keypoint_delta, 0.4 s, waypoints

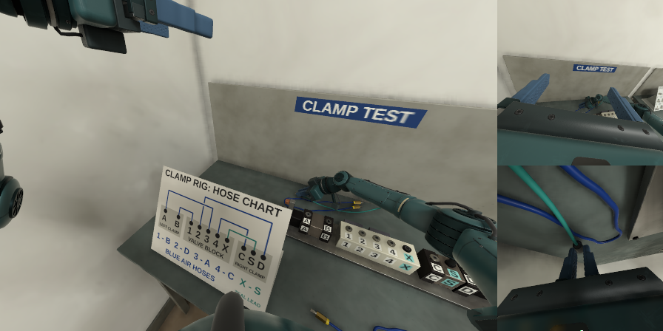R 237 546 545, -53 72 44, -63 1 -77, 13. L -103 -23 317, 66 18 73, 74 3 -67, 110. Base. Camera 579, 0 58 81, 100 0 0

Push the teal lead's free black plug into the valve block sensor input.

R516411487494499493510500513 L500500500 B500500500
